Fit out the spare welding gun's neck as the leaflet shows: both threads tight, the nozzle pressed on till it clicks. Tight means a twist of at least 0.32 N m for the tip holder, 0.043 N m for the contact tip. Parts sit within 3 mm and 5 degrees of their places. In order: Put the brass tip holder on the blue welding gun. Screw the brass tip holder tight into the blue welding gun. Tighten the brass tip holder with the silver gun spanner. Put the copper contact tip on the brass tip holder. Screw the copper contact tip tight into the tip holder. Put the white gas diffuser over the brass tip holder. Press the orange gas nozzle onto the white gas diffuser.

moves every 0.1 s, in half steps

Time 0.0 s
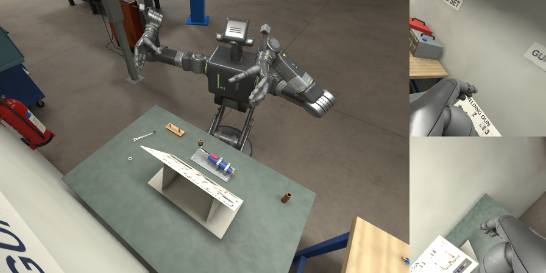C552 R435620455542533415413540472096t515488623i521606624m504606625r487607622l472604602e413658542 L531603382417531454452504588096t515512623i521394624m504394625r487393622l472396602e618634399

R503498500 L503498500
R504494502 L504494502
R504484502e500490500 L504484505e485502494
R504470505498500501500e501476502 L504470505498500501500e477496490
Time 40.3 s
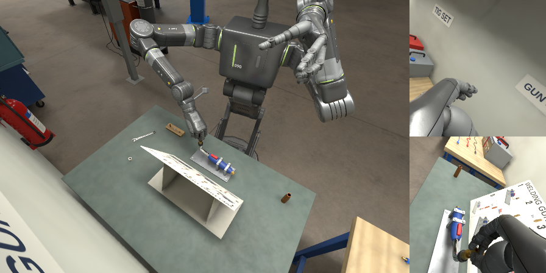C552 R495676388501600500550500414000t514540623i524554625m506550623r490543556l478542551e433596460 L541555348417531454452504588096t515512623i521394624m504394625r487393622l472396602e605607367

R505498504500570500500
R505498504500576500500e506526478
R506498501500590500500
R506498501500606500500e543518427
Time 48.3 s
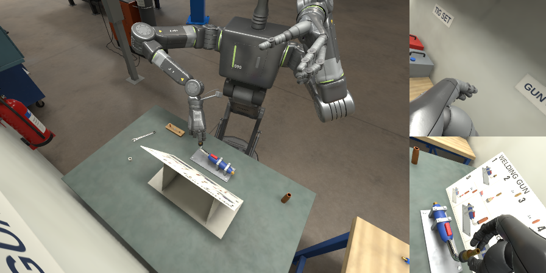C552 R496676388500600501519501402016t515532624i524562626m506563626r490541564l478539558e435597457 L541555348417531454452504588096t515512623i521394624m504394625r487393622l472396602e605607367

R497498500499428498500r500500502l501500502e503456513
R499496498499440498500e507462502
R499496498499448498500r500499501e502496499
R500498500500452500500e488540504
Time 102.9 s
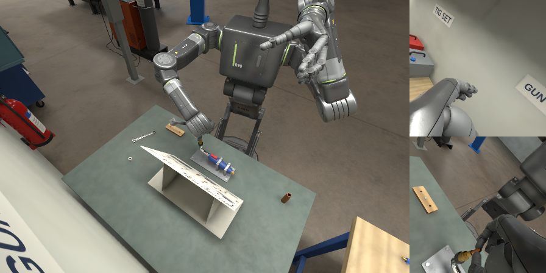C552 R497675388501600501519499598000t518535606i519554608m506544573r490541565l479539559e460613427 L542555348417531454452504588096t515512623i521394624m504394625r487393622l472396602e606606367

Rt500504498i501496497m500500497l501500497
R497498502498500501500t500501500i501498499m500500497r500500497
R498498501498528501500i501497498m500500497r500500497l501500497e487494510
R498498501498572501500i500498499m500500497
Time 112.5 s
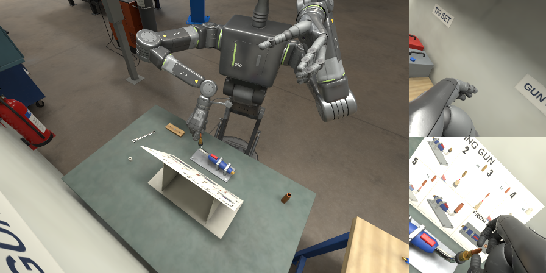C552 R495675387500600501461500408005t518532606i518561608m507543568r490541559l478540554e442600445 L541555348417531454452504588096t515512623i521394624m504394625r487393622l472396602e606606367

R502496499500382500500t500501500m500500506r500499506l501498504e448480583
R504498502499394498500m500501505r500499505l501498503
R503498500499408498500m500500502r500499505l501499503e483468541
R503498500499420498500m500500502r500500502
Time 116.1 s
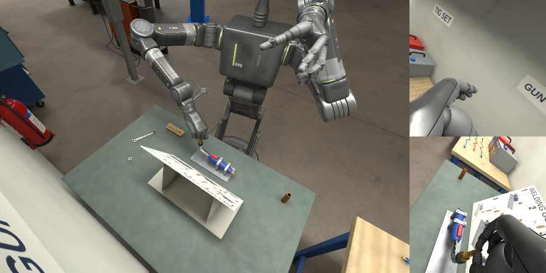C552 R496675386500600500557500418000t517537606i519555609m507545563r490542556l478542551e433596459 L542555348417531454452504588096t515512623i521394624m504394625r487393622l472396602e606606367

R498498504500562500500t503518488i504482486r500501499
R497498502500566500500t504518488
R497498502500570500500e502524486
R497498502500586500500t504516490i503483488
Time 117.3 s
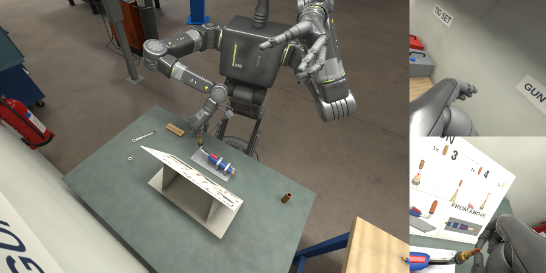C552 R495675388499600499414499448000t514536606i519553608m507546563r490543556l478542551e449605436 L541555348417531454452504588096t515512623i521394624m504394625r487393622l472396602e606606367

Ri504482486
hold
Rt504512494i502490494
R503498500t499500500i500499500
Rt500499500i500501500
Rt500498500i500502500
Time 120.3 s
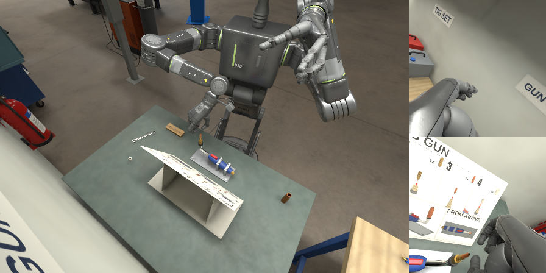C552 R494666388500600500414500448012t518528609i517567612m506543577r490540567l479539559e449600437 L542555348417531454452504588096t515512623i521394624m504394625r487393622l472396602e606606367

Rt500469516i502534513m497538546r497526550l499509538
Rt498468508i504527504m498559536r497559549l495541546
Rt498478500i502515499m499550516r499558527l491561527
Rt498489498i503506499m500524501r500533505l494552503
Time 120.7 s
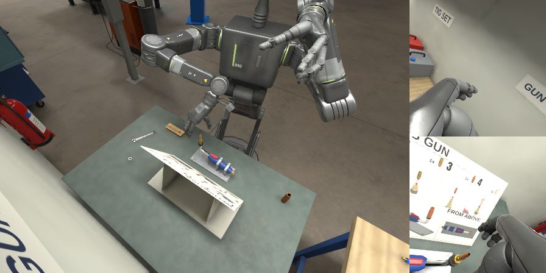C552 R494666388500600500415500448093t517492624i519604625m504598626r487591624l474577610e449600437 L542555348417531454452504588096t515512623i521394624m504394625r487393622l472396602e606606367

Rm500509499r500516498l498527493
Rl500510495
hold
R494496505500498500500t499505501i500492501m500492500r500495499l500495502
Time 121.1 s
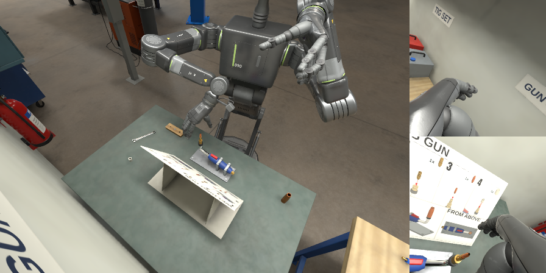C552 R494666388500600500414500448096t515488623i521605624m504606625r487606622l472603603e449600437 L542555348417531454452504588096t515512623i521394624m504394625r487393622l472396602e606606367

R480494510501496502500t500511501i500487501m500487500r500488500l500491504
R455494514504488502500t500515501i500487500m500487500r500489500l500489505
R426494519506476505500t500513500i500489500m500488500r500489500l500489502e449484564
R402500517509464508500t500512500i500488500m500488500r500489500l500488501e436486587
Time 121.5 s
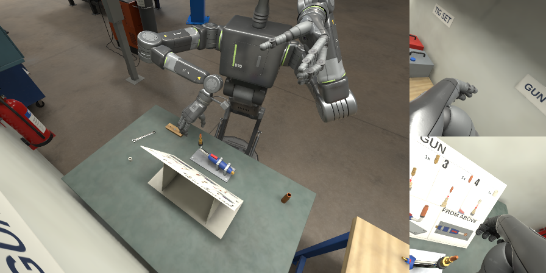C552 R486666390498600502419500441072t515503624i521589625m504591625r487593622l473588610e442599445 L542555348417531454452504588096t515512623i521394624m504394625r487393622l472396602e606606367

R390508514511456512500t500512500i500487500m500488500r500489500l500489500e436494597
R386518509513452513500t500512500i500488500m500488500r500489500l500489500e441504601
R387524503511450514500t500511500i500488500m500488500r500488500l500491500e453510594
R389530499509448516500t500510500i500495500m500489500r500488500l500496500e463514586
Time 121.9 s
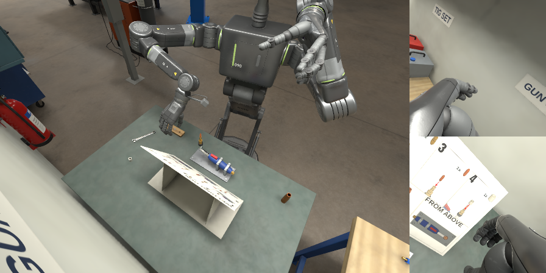C552 R463669392488599509442500418041t515518624i521573625m504575625r487578622l473573610e431599464 L541556348417531454452504588096t515512623i521394624m504394625r487393622l472396602e606606367

R392534497508450517500t500508500i500495500m500495500r500494500l500498500e471516575
R395540495505450516500t500503500m500497500r500495500e477520568
R397546493505450516500t500502500e482520559
R398552492503448518500t500509498i500494499m500496500e488518544
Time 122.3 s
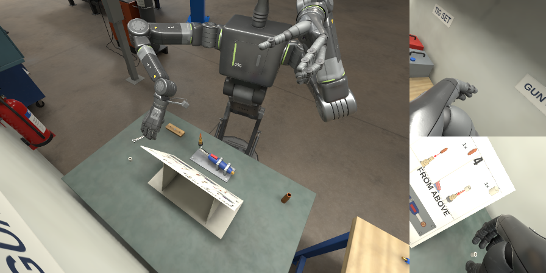C552 R441677390475597507474500403029t515524625i521568625m504569625r487569622l472571610e426602477 L541555348417531454452504588096t515512623i521394624m504394625r487393622l472396602e606606367

R399554489502448519500t500501500i499500500m501500500e491524532
R405558487499450518500i500501500m500501500e493534520
R411566485498450517500e496534505
R419570483498452517500e501534492
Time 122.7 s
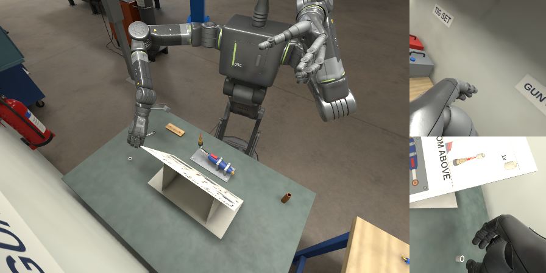C552 R421689388463593497510500400027t515526624i521568625m504568625r487569622l472571610e425608482 L541555348417531454452504588096t515512623i521394624m504394625r487393622l472396602e606606367

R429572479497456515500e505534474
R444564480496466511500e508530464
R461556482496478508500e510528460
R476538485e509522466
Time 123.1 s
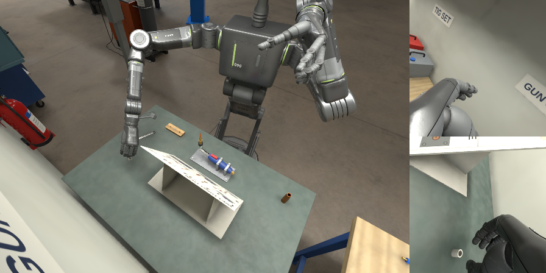C552 R408703383458589485533500406027t515526624i521568625m504569625r487569622l472571610e426613476 L541555348417531454452504588096t515512623i521394624m504394625r487393622l472396602e606606367

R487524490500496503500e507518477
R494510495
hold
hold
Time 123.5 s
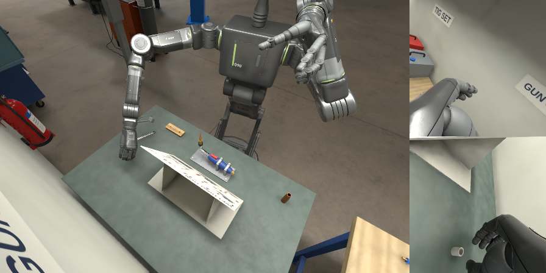C552 R406706382457589484535500406027t515526624i521568625m504569625r487569622l472571610e427616473 L541555348417531454452504588096t515512623i521394624m504394625r487393622l472396602e606606367

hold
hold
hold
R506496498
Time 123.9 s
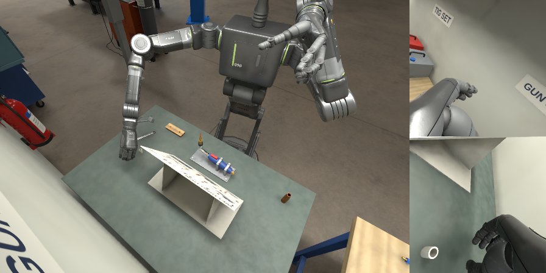C552 R406706382457589484535500406027t515526624i521568625m504569625r487569622l472571610e427616473 L541555348417531454452504588096t515512623i521394624m504394625r487393622l472396602e606606367

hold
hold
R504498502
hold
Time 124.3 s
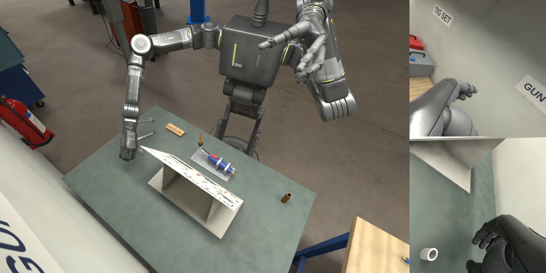C552 R406706382457589484535500406027t515526624i521568625m504569625r487569622l472571610e427616472 L541555348417531454452504588096t515512623i521394624m504394625r487393622l472396602e606606367

hold
R510496510
R519494521
R530494540
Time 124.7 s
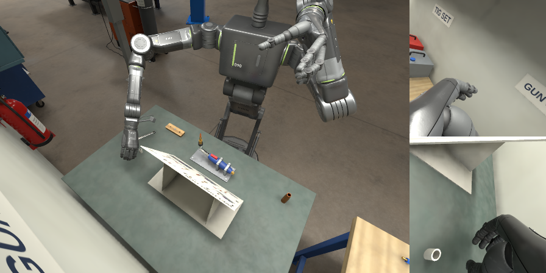C552 R408706383457589484535500406027t515526624i521568625m504569625r487569622l472571610e426617475 L541555348417531454452504588096t515512623i521394624m504394625r487393622l472396602e606606367

R539494551
R541496554
R535498546497500500500
R525500533
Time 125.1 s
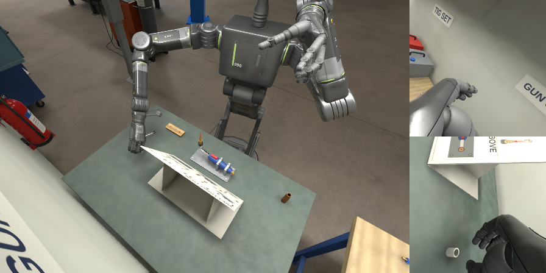C552 R415706393457589484535500406027t515526624i521568625m504569625r487569622l472571610e425620489 L541555348417531454452504588096t515512623i521394624m504394625r487393622l472396602e606606367

R516500518
R510500507
hold
hold
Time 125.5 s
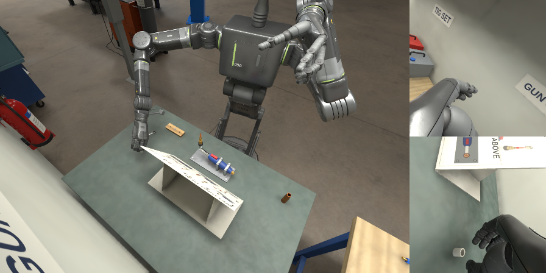C552 R417706395457589483535499406027t515526624i521568625m504569625r487569622l472571610e424621491 L541555348417531454452504588096t515512623i521394624m504394625r487393622l472396602e606606367

hold
hold
hold
R501508502
R501522502501500502500
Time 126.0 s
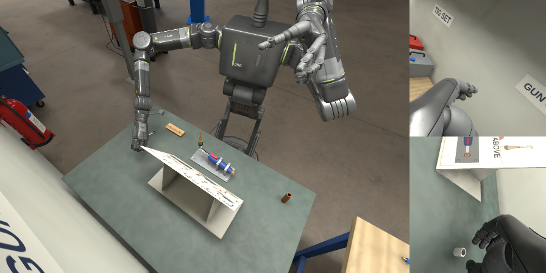C552 R416708396457589483535499406027t515526624i521568625m504569625r487569622l472571610e424622491 L541555348417531454452504588096t515512623i521394624m504394625r487393622l472396602e606606367

R501534502
R503536500
R503532500
R502522503
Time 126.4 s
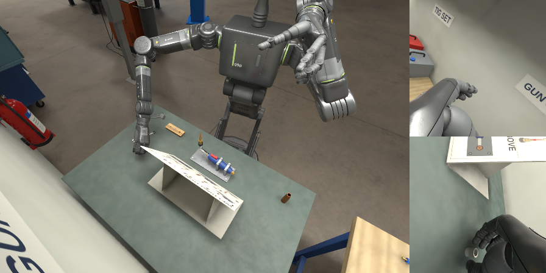C552 R416715396457589484535500406027t515526624i521568625m504569625r487569622l472571610e425626489 L541555348417531454452504588096t515512623i521394624m504394625r487393622l472396602e606606367

R503510500
hold
hold
Rt500503500i500498500m500497500r500496500l500497500
Rt500505500i500495500m500495500r500494500l500495500
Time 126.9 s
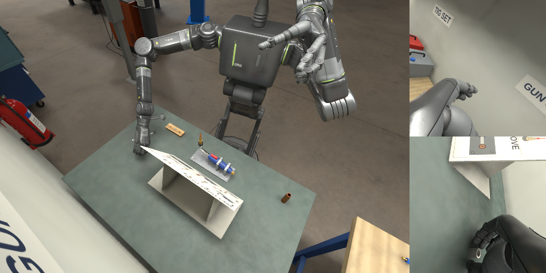C552 R417716395457589484535500406026t515526625i521568625m504568625r487568622l472570610e426627489 L541555348417531454452504588096t515512623i521394624m504394625r487393622l472396602e606606367

Rt500505500m500495500r500494500l500495500
Rt500505500i500495500m500495500r500494500l500494500
Rt500505500i500495500m500495500r500494500l500494500
Rt500505500i500495500m500495500r500494500l500494500
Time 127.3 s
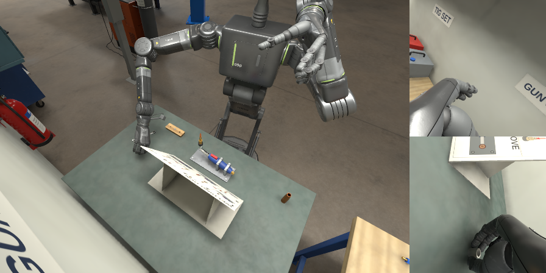C552 R416716396457589484535500406013t515533625i521561625m504561625r487559622l472562610e426627489 L541555348417531454452504588096t515512623i521394624m504394625r487393622l472396602e606606367

Rt500505500i500495500m500495500r500494499l500494500
Rt500501500i500498500m500499500
Rt500506498i500498499m500499499
hold
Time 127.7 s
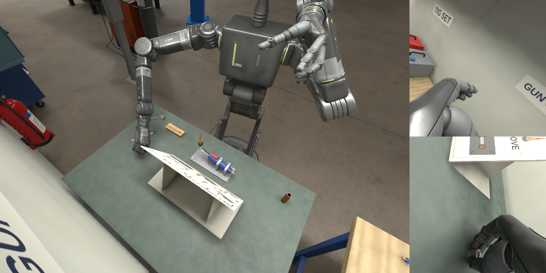C552 R417716396457589484535500406011t515534625i521559626m504560626r487554621l472557610e426627489 L541555348417531454452504588096t515512623i521394624m504394625r487393622l472396602e606606367

R501496502t500507498i499497499m500496499r500498500l500497500
R501490502i499496499
R503482500
R503474500
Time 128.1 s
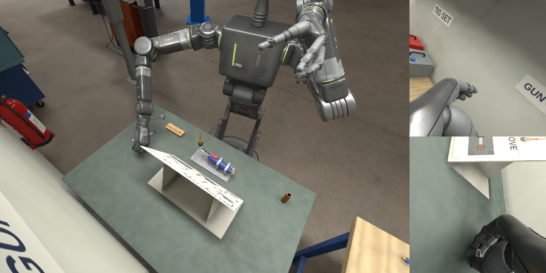C552 R416715396457589484535500406009t515534625i521559626m503559626r487552621l472554610e425626489 L541555348417531454452504588096t515512623i521394624m504394625r487393622l472396602e606606367

R503470500
R503478500
hold
hold
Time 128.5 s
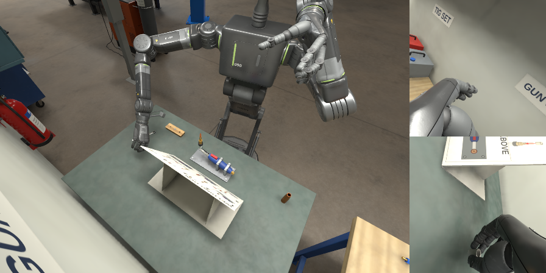C552 R416711396457589484535500406009t515534625i521559626m503559626r487552621l472554610e425624490 L541555348417531454452504588096t515512623i521394624m504394625r487393622l472396602e606606367

hold
hold
R508482501500498500500
R516466501500494500500
R527438499500488500500
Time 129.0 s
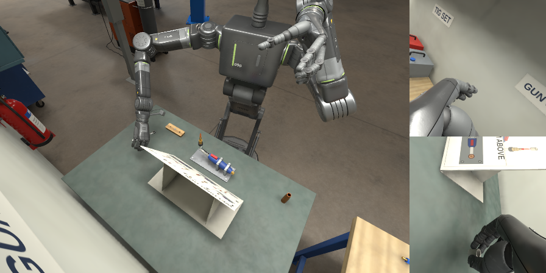C552 R418707396457589483537500407009t515534625i521559626m503559626r487552621l472554610e425622491 L541555348417531454452504588096t515512623i521394624m504394625r487393622l472396602e606606367

R540420497500484500500
R555406496502478499500
R568406496502474499500
R575408496502472499500
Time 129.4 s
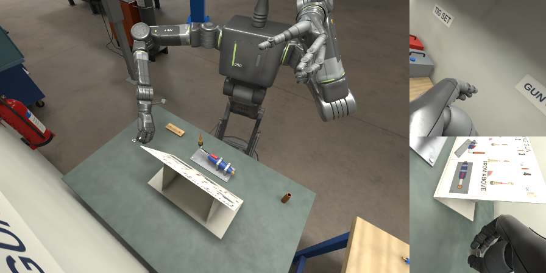C552 R429689394461589476552500414009t515534625i521559626m503559626r487552621l472554610e424613495 L541555348417531454452504588096t515512623i521394624m504394625r487393622l472396602e606606367

R582416495502472499500
R586422494502472499500
R592426495502472499500e501472492
R596430494502472499500e503470480
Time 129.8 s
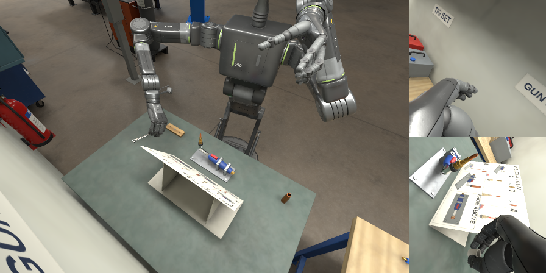C552 R447674393467589470567500426009t515534625i521559626m503559626r487552621l472554610e424608495 L541555348417531454452504588096t515512623i521394624m504394625r487393622l472396602e606606367

R601436494500472497500e502472476
R604446494502472499500e503478468
R605448493502472499500t499506499m501496498e504476459
R607458491502472499500e507478450
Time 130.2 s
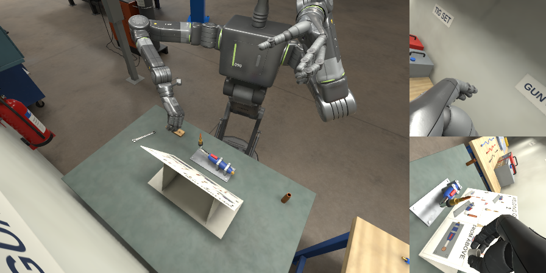C552 R467663391474590465580501441009t515534625i521558625m504559626r487552621l472554610e424602489 L541555348417531454452504588096t515512623i521394624m504394625r487393622l472396602e606606367

R610466492500472497500e511478442
R610480492500474497500
R602492492500476500500
R588508496500482500500
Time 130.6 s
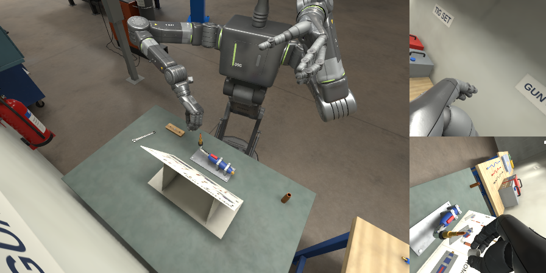C552 R489660389481590462590500456009t515534625i521558625m504559626r487552621l472554610e427599476 L541555348417531454452504588096t515512623i521394624m504394625r487393622l472396602e606606367

R568516496500488500500
R542516498
R524510499
R511504502499500498500
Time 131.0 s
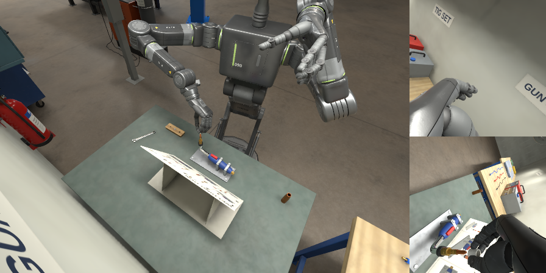C552 R497663388482590461591500459009t515534625i521558625m504559626r487552621l472554610e429600468 L541555348417531454452504588096t515512623i521394624m504394625r487393622l472396602e606606367

R504502502
hold
hold
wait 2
R500498503
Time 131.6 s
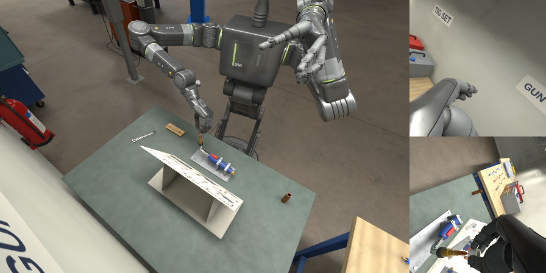C552 R497664388483590461591500459009t515534625i521558625m504559626r487552621l472554610e429600468 L541555348417531454452504588096t515512623i521394624m504394625r487393622l472396602e606606367

R498498504
hold
hold
hold
R503502500504500502500
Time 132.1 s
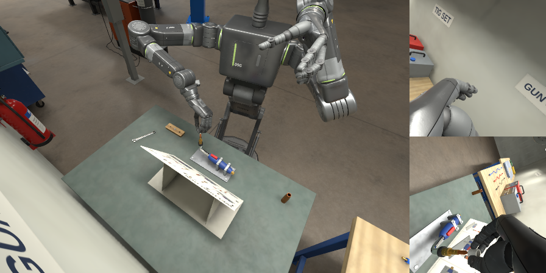C552 R496664389483590461591500459009t515534625i521558625m504559626r487552621l472554610e429600469 L541555348417531454452504588096t515512623i521394624m504394625r487393622l472396602e606606367

R503506500506500505500
R504514499506500505500e507492482
R504520499505500504500
R503524500504500502500
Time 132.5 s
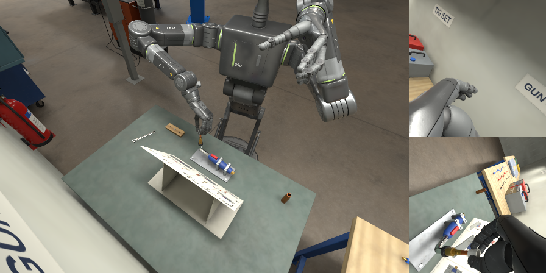C552 R497667388480591465591504459009t515534625i521558625m504559626r487552621l472554610e430599466 L541555348417531454452504588096t515512623i521394624m504394625r487393622l472396602e606606367

R502526503
R502528503
R501526502
R501522502
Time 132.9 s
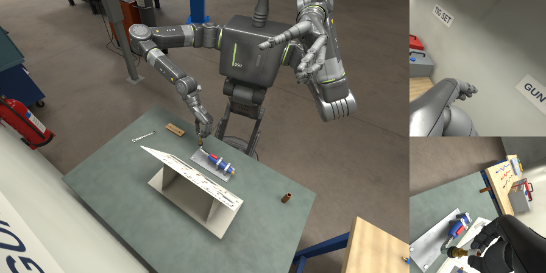C552 R497672388480592466591505459009t515534625i521558625m504559626r487552621l472554610e430602464 L541555348417531454452504588096t515512623i521394624m504394625r487393622l472396602e606606367

R501514502
R500510500
R499506498
R503504500
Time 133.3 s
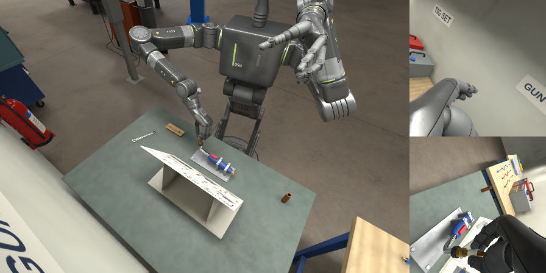C552 R496675388480592466591505459009t515534625i521558625m504559626r487552621l472554610e430604464 L541555348417531454452504588096t515512623i521394624m504394625r487393622l472396602e606606367

R504502502
R504500505t500507498i500498500m500497499
R500502507
R498502504
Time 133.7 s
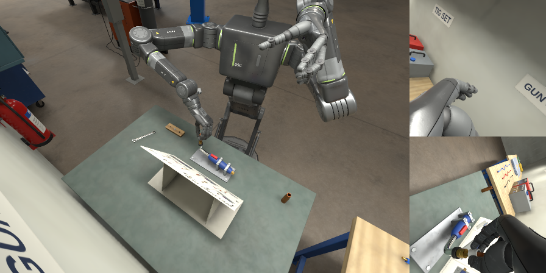C552 R497676389480592466591505459009t515534625i521558626m504559626r487552621l472554610e430605464 L541555348417531454452504588096t515512623i521394624m504394625r487393622l472396602e606606367

R497500502
R500500500
hold
R503500500
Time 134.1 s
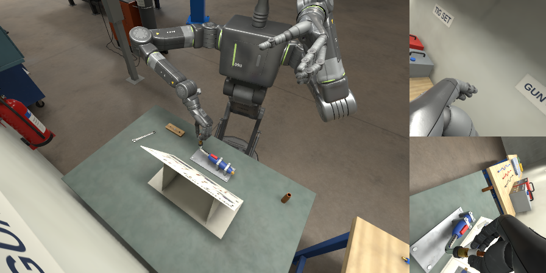C552 R496676389480592466591505459009t515534625i521558626m504559626r487552621l472554610e430605464 L541555348417531454452504588096t515512623i521394624m504394625r487393622l472396602e606606367

hold
hold
hold
R501502502
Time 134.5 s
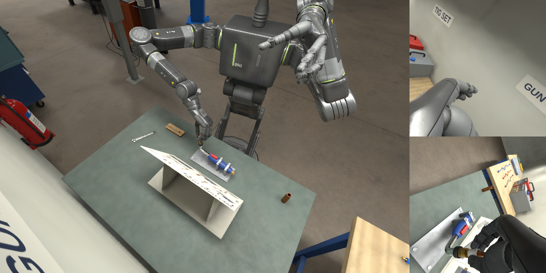C552 R497676388480592466591505459009t515534625i521558626m504559626r487552621l472554610e430605464 L541555348417531454452504588096t515512623i521394624m504394625r487393622l472396602e606606367

R501506502
R501508502
R501506502t500505499i500498499m500497499
R501504502t500502500i500499500m500499500
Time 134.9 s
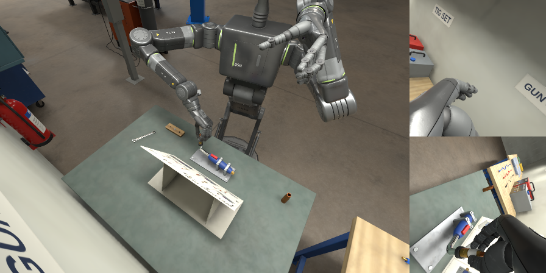C552 R497678388480592466591505459009t515534625i521558626m504559626r487552621l472554610e430606463 L541555348417531454452504588096t515512623i521394624m504394625r487393622l472396602e606606367

Rt500499500i500501500m500501500r500501500l500501500
Rt500499500i500502500r500502500l500502500
Rt500498500i500502500m500502500r500503500l500503500
Rt500498500i500503500m500503500r500503500l500503500
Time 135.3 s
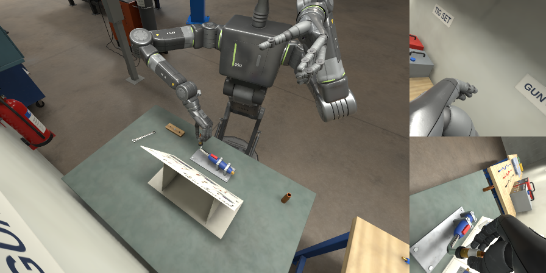C552 R497678388480592466591505459013t515532625i521560626m504561626r487554621l472556610e430606463 L541555348417531454452504588096t515512623i521394624m504394625r487393622l472396602e606606367

Rt500495500i500506500m500505500r500507500l500506500
Rt500492499i500508499m500508499r500512500l500510500
Rt500494499m500505499r500512500
Rt500497499l501508500
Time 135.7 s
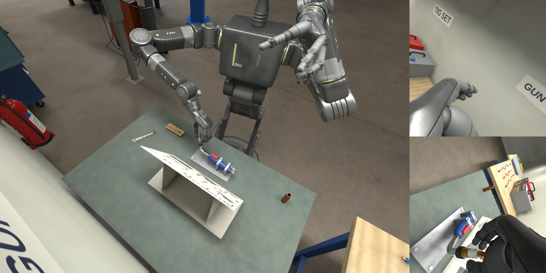C552 R497678388480592466591505459027t515525625i521568625m503568625r487565621l472565610e430606463 L541555348417531454452504588096t515512623i521394624m504394625r487393622l472396602e606606367

Ri500501500l501506500
hold
hold
hold
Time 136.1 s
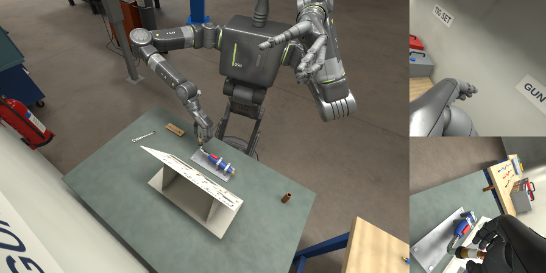C552 R497678388480592466591505459029t515525624i521569625m503568625r487568621l473571610e430606463 L541555348417531454452504588096t515512623i521394624m504394625r487393622l472396602e606606367

R501488502 L513504497502502499500t500495501i500505501m500506500r500506500l500504502e523504500
R501476502 L528514494502504496500t500489501i500511501m500511500r500511500l500508504e554504502
R501456502 L549538485505514486500t500489501i500513501m500512500r500512500l500507504e600510506
R501440502 L564560479509524478500t500488500i500512500m500512500r500512500l500505502e632520518
